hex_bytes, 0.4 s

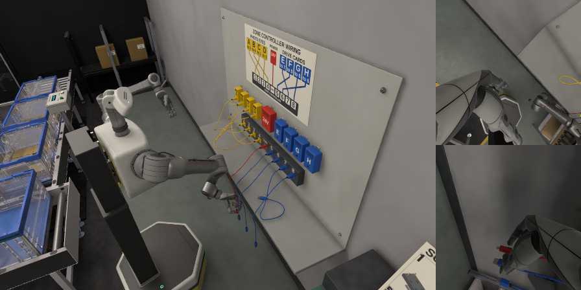R -8 1370 1098, 41 58 -70, 86 1 51, 10, tips 17 32 122, 18 70 124, 7 47 80, -11 43 71. L -398 866 1566, 33 38 -86, -14 -89 -44, 104, tips 9 10 133, 25 -112 135, 6 -113 135, -11 -113 131. Base. Camera 1856, -6 60 80, 100 10 0

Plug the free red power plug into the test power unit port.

7E37FC818800800800EB280881F8008087DE801800800800800800800800800800800800800000800800800800800800800800800800800800800800800
